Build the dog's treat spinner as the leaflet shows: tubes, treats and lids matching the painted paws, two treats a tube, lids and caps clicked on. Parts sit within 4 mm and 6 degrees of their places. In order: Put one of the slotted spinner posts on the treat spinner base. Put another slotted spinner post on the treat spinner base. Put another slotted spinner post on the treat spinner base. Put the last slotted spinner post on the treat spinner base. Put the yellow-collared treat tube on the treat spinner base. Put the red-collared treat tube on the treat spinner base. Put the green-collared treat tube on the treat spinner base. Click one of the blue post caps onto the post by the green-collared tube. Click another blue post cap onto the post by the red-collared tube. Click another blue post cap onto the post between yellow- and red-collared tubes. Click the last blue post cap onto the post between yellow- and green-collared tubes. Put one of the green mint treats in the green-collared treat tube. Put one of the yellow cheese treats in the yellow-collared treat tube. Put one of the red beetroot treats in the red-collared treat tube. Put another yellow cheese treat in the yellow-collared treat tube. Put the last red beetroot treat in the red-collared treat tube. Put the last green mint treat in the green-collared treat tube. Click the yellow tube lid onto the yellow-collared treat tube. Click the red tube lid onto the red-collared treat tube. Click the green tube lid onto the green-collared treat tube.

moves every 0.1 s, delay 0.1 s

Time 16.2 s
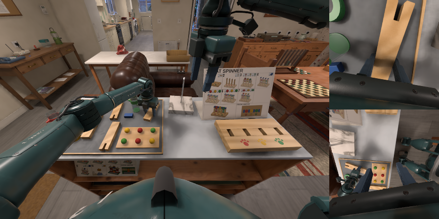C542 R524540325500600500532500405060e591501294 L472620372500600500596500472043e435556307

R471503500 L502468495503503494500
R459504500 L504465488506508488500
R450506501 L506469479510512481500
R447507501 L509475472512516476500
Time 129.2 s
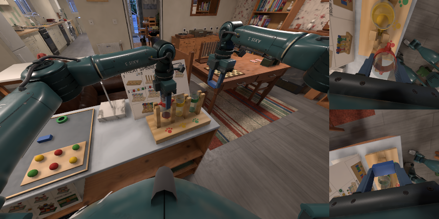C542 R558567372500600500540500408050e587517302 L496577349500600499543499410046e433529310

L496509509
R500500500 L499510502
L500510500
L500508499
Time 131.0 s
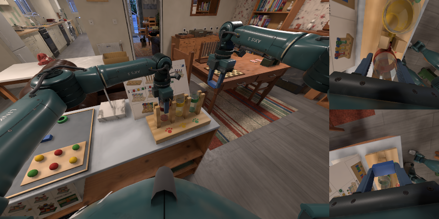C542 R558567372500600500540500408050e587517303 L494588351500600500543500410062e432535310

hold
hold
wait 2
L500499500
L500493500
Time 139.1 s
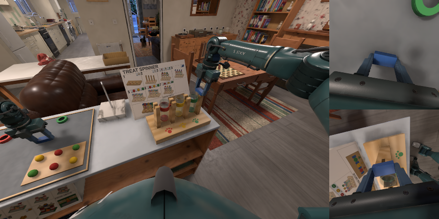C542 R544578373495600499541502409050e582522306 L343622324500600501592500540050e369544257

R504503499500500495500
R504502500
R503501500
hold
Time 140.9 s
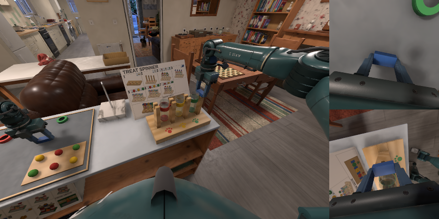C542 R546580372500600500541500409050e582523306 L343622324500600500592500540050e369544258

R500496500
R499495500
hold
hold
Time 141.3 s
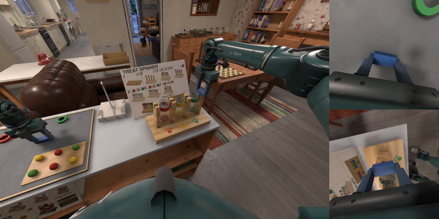C542 R546579372499600500541500409050e582522306 L343622323500600500592500540050e368543257

hold
L505487501500502500500
R500501500 L514474502500505500500
R500503500 L534469505500511500500
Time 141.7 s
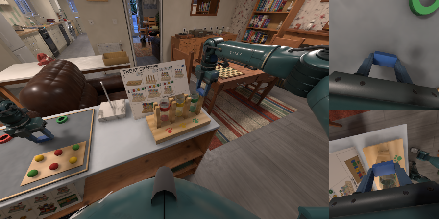C542 R546579372500600500541500409050e582522306 L346617324500600500593500537050e368542255

R500505500 L554473507500517500500
R500504500 L565476509500520501500
R500503500500500500513 L567477509500521500500
L567478509500521499500
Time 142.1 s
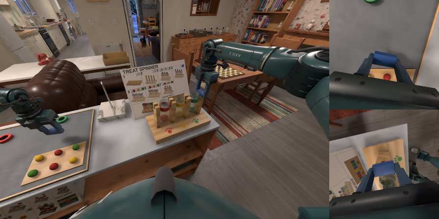C542 R546580372500600500541500409056e582523306 L370607328499600501599501511050e367540254

L566478509500521499500e505495518
L567478508499521500500e508494524
L567478508499521500500e510494527
L566478508500520500500
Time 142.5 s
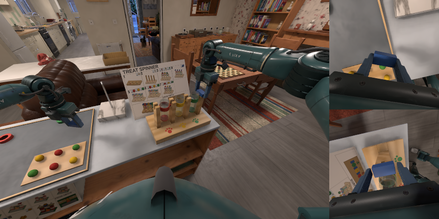C542 R546580372500600500541500409063e582523306 L397598332500600500598500481050e370537263

R500497500500501501500 L566478509500520500500
R499485499500504500500 L566478508500521500500
R498472497500510500500 L566478508500521500500
R494460494500524500500 L566478508500521499500
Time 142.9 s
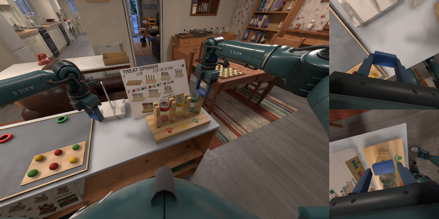C542 R545576372499600500537500407063e582522306 L421589336499600500590501457050e376536273

R491455490500537500500 L566478508500521499500e534488539
R490456489500541499500e495474494 L565478509500520500500
R491461490500538499500e493475495 L565478509500520500500
R494470493500528500500 L566478509500521499500
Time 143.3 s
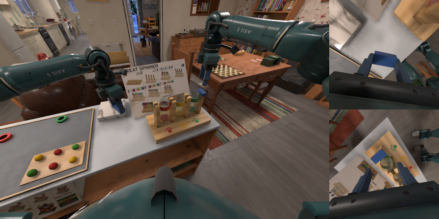C542 R542557368500600500482500402063e580510303 L451579341500600500571500430050e394530294

R496483495499518500500 L565479508500521500500
R498492498499509500500 L563479509501520500500
L559480508501518500500
L545485506501514499500
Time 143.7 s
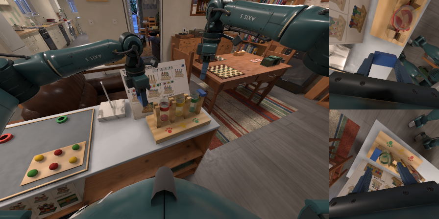C542 R541552366500600499466499406063e579508302 L478570345499600500548500412050e416525305

L529490504500509499500
L513496502500504499500
L504499501
hold
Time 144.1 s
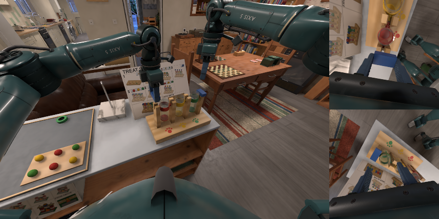C542 R541552366500600499466499406063e579508302 L486567346500600500541500409050e423524307

hold
L499502500502500499500
L499505499505500497500
L498510499508499494500
L498513500511499491500
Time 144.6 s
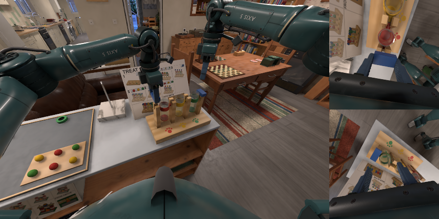C542 R541552366500600499466499406063e579508302 L485570346504600507541504409050e418525306

L498515500512499490500
L499514499511499491500
L499512499507499494500
L500510500503500497500
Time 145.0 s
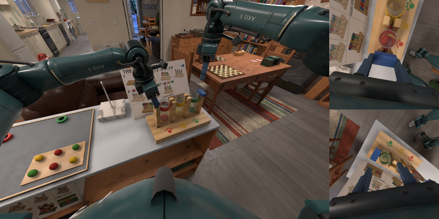C542 R541552366500600499466499406063e579508302 L485575346515597521543513410050e410529303

L500506500
L500503500
L501501502
L502500504
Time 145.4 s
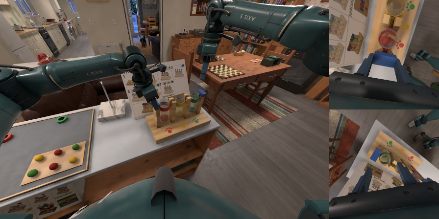C542 R541552366500600499466499406063e579508303 L485577346517596522543513411050e408531303

L503500505
L502500505
L502501503497500503500
L501502503494500506500
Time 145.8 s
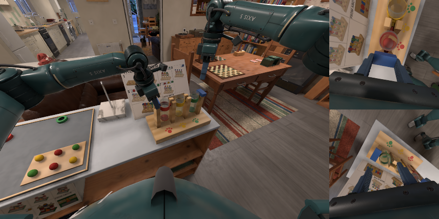C542 R541552366500600499466499406063e579508303 L486577348515597521543512410050e411531304

L502504502491500508500
L501505502490499509500
R500500501 L500505501489500509500
L500506501490500509500
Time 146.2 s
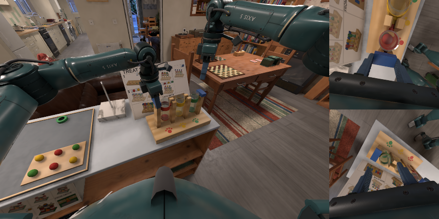C542 R541552367500600499466499406063e579508303 L486578348504600506542504409050e420529307

L499506499494500506500
L497506498498500503500
L496506498
L497506499
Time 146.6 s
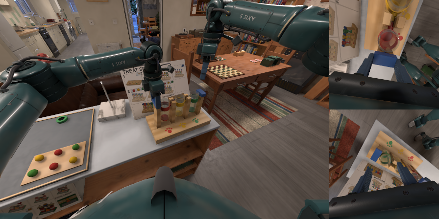C542 R541552367500600499466499406063e578508303 L485578347499600500542500409050e423529308

hold
hold
hold
L499501500
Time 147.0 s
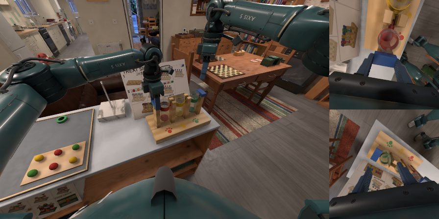C542 R541552367500600499466499406063e578508303 L485580347499600500542501409050e423530308

R500500500 L499502500
L500505500
L500506500
L500507500
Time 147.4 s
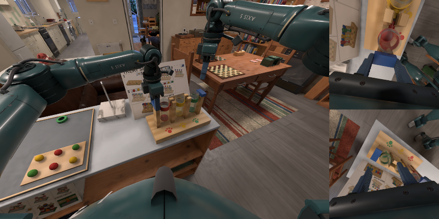C542 R541552367500600499466499406063e578508303 L485581347499600500542501409050e422530308

L500510500
L499511500
hold
L499508501
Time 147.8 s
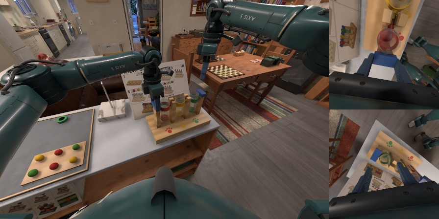C542 R541552367500600499466499406063e579508303 L485581347500600500542501409050e422531308

L499504501
L499500501
L499496501
L499494500
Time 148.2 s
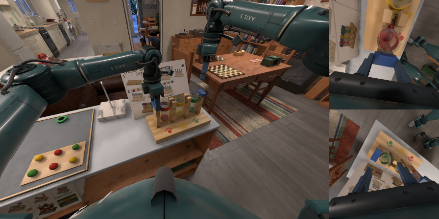C542 R541552367500600499466499406063e579508302 L485581347500600500542500409050e422530308

L499494500
hold
L499498501
hold
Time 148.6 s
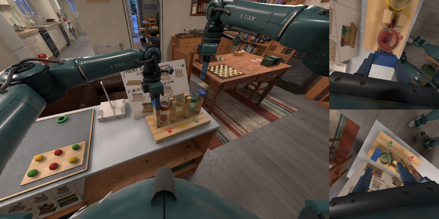C542 R541552367500600499466499406063e578508302 L485580347500600500542500409050e422530308

hold
L499500500
L499501500
L499503501
L499505501
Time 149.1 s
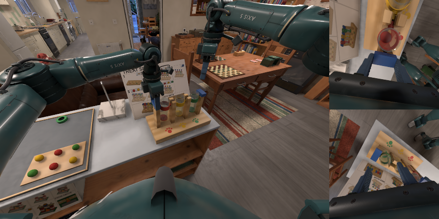C542 R541552367500600499466499406063e578508303 L485580347500600500542500409050e422530308

L499505501
L499503500501500502513
hold
hold
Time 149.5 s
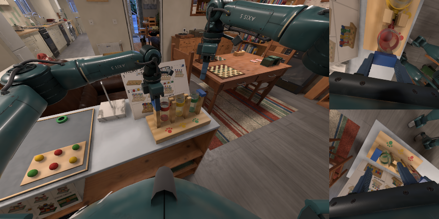C542 R541552367500600499466499406063e578508303 L485581347499600500542500409050e422531308

L498501501
L499501501500500501500
hold
hold
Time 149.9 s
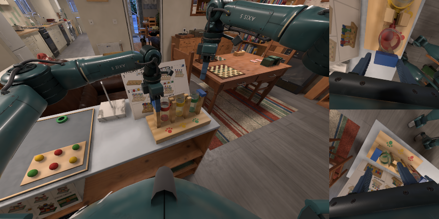C542 R541552367500600499466499406063e579508302 L485581347499600500542500409063e423530308

hold
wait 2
L499497499500499500500
L493483497500496500500
L484471494500491500500
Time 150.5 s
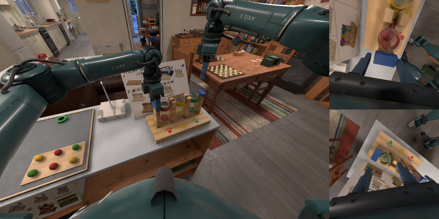C542 R541552366500600499466499406063e578508302 L484579347498600500544500410063e422529307

L474478489500483500500
L467498486500476499500
L469527487500473499500
L474546490499474499500
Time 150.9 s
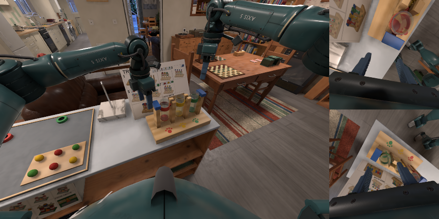C542 R541552367500600499466499406063e579508303 L474575342499600501565501424063e413527304

L483544493499480499500
L489529496499487500500
L495514498500494500500
hold
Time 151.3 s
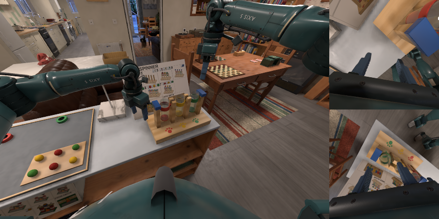C542 R541552367500600499466499406063e579508302 L467590339500600500582500443063e404535300

hold
hold
B500502502
B500505505
B499510511
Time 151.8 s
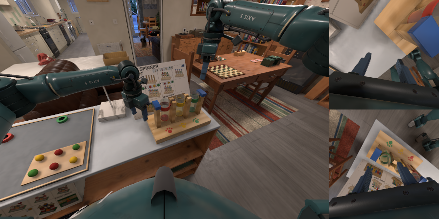C542 R541552367500600499466499406063e578508303 L467591339500600500582500443063e403535300

B498515517
B498520523
B498525528
B497529532
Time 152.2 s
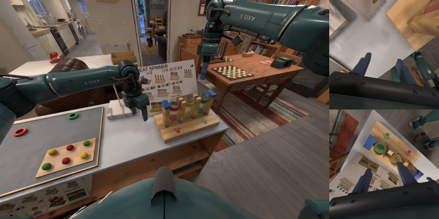C542 R541552367500600499466499406063e578508303 L467591339500600500582500443063e403535300

B496532536
B496534539
B496536542
B496538543
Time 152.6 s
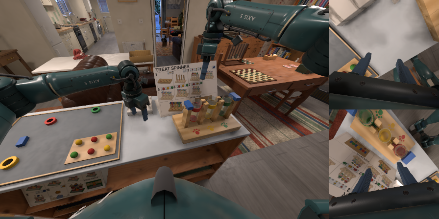C542 R541552367500600499466499406063e578508302 L467591339500600500582500443063e403535300

B495538544
B495538544
B495537543
B496536541
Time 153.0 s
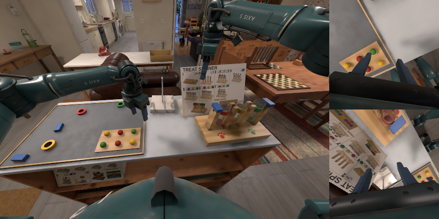C542 R541552367500600499466499406063e579508303 L467591339500600500582500443063e403535300

B497534538
B497531534
B497526530
B497522526
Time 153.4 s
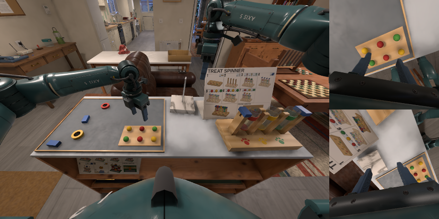C542 R541552366500600499466499406063e581508302 L467591339500600500582500443063e406535301

B498518521
B499513515
B500508509
B500504504
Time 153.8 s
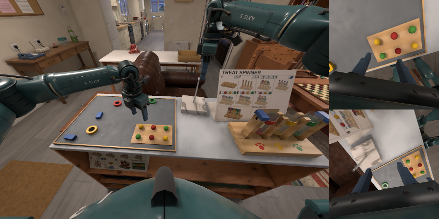C542 R541552367500600499466499406063e579508302 L467591339500600500582500443063e404535300

B501504505
B503508510
B506514517
B508520523
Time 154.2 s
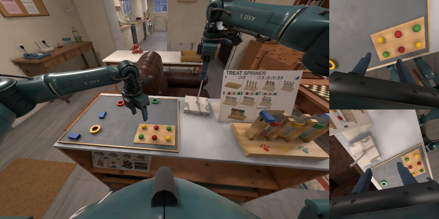C542 R541552367500600499466499406063e578508303 L467591339500600500582501443063e403535300

B509525529
B510529534
B511533538
B513535541
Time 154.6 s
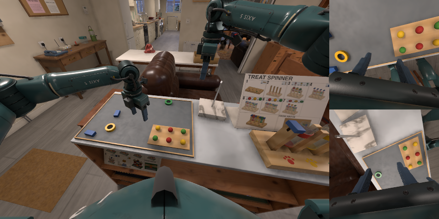C542 R541552367500600499466499406063e578508303 L467591339500600500582500443063e403535300

B513537544
B513538545
B513539546
B514539545
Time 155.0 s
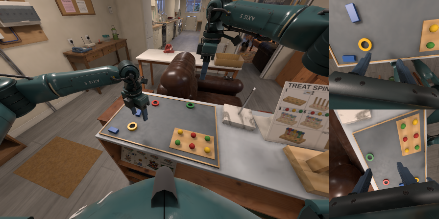C542 R541552367500600499466499406063e578508303 L467591339500600500582500443063e403535300

B513537544
B512535541
B511531537
B510528533
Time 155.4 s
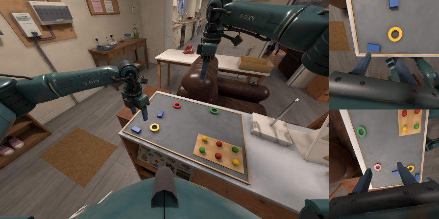C542 R541552367500600499466499406063e579508303 L467591339500600500582500443063e404535300

B509523528
B507519522
B505513516
B503508509
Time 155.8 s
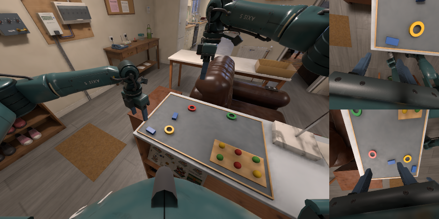C542 R541552366500600499466499406063e579508302 L467591339500600500582500443063e404535300

hold
hold
hold
hold
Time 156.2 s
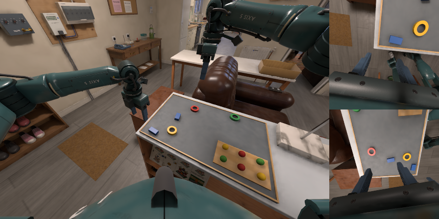C542 R541552367500600499466499406063e578508303 L467591339500600500582500443063e403535300

hold
hold
hold
R497507500 L501514499
R492516500 L501529498
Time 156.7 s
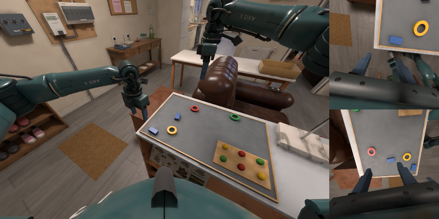C542 R541552367500600499466499406063e578508303 L467591339500600501582500443063e403536300

R485532499 L501538496
R479544499 L502534497
R476554498 L502521498
R474556499 L501507500
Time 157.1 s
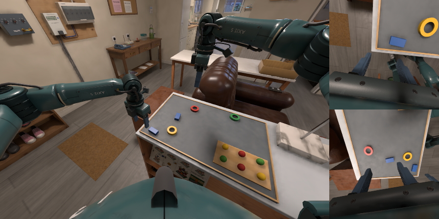C542 R534566366500600499466499406063e577515305 L468605338500600500582500443063e404542300

R473558498
R473557499501500500500
R474555498
R477549499
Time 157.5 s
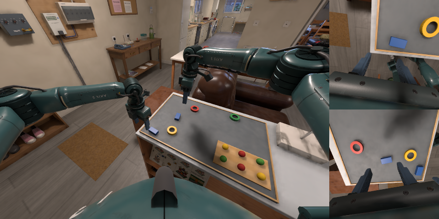C542 R523590365500600499466499406063e571526309 L468606338500600500582501443063e404542300

R483538499
R489524500
R495511500
hold
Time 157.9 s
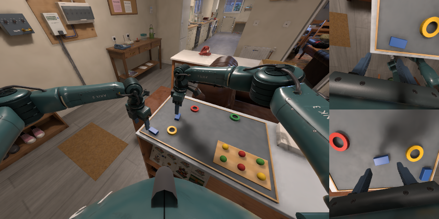C542 R516604365500600500466500406063e566532311 L468606338500600500582501443063e404542300

hold
hold
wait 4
R501505501
R502513503
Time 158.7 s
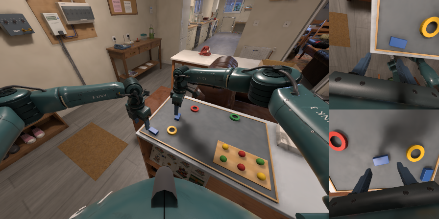C542 R516604365500600500466500406063e566533311 L468606338500600500582500443063e404542300

R502523505
R501529506
R501529504501501500500
R501525503
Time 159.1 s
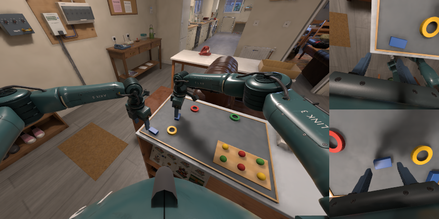C542 R517614367500600500466499406063e563539311 L468606338500600500582501443063e404542300

R501517501
R500511500
hold
hold
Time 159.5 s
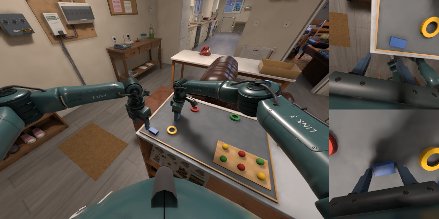C542 R517621367500600501465500406063e562542311 L468606338500600500582500443063e404542300

hold
R500500500500500500460
R500500500500500500460
R500500500500500500460
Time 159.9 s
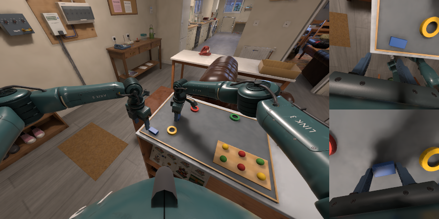C542 R517621367500600501465501406051e562542311 L468606338500600500582500443063e404542300

R500500500500500500460
R500500500500500500490
R500500500500500500490
R500500500500500500490
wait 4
R504486499e505487501 L512501502
R511472497500499500500 L525500504
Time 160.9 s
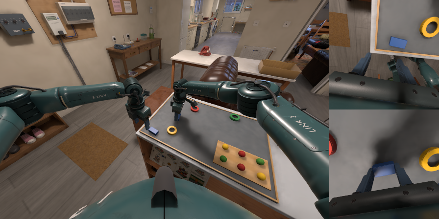C542 R518619367500600500465500406050e563541311 L469606338500600500582500443063e405543301

R530464494500497500500 L533500505499501500500
R548467489499495500500 L530500506
R558467488499495500500 L519500504500501500500
R559467487499495500500
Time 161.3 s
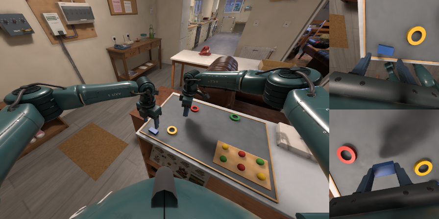C542 R534605364500600501471501404050e581530307 L480606341499600499582500442063e415543305

R559467486499494500500
R559467486499494500500 L500500500
R560467487499495500500
R559467487499495500500
